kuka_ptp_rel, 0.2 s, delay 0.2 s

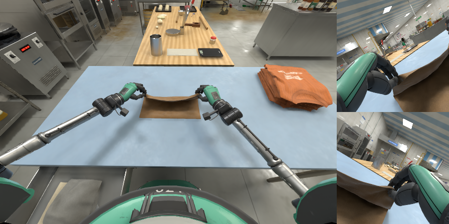R joints 8 36 -21 104 7 -10 35, 570 -165 897, 65 33 -69, 68 15 72, 0, tips 16 44 122, 21 56 125, 4 55 124, -12 52 122, -28 54 110. L joints 34 54 -52 97 29 1 35, 573 138 897, 50 -47 -73, -66 34 -67, 0, tips 16 -43 121, 21 -56 124, 4 -56 124, -12 -54 122, -28 -56 110. Torso joints 287. Base. Head 0 48. Camera 113 0 1334, 61 0 -80, 0 -100 0

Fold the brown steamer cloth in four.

R: PTP_REL {A1 -2.24, A2 -0.50, A3 0.95, A4 0.64, A5 -0.77, A6 0.92, A7 -0.37}
L: PTP_REL {A1 -3.12, A2 -0.12, A3 2.14, A4 0.94, A5 -0.67, A6 0.23, A7 -0.84}
